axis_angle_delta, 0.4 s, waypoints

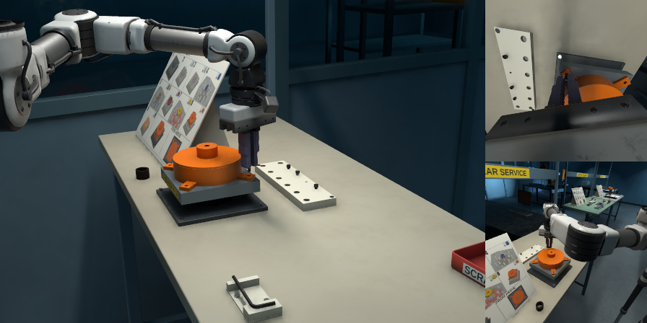R 697 77 104, 0 0 -100, -94 -34 0, 8. Base. Camera 263 -946 490, 36 87 -33, 92 -39 -3

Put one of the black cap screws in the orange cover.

position: -0.1 0.0 -0.7; gripper: 0.0
base: 0.0 0.0 0.0
